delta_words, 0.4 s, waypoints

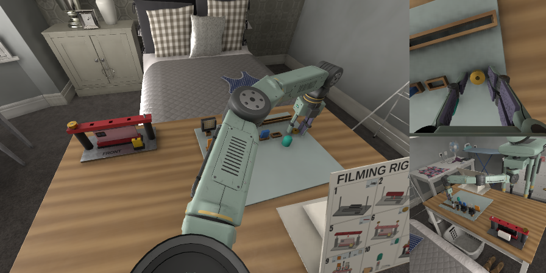R 394 501 533, 0 100 0, 100 0 1, 41. Base. Head -12 46. Camera 531, 0 72 70, 100 0 0

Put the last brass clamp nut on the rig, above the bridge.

R close 23 B500500500
